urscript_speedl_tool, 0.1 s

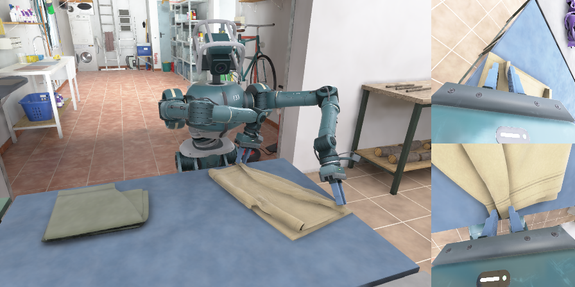R 116 546 1114, -28 95 -10, -82 -30 -49, 24. L 430 548 806, 15 75 -65, -68 -40 -62, 22. Base. Camera 1383, 0 39 92, 100 -1 0

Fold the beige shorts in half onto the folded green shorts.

speedl(in_tool([0.001, -0.040, -0.011, 0.35, -0.02, -0.03]), a=5) # right
rq_move(198) # right
speedl(in_tool([0.011, -0.036, -0.009, 0.37, 0.00, 0.21]), a=5) # left
rq_move(205) # left
set_base([0.000, 0.000, 0.00])
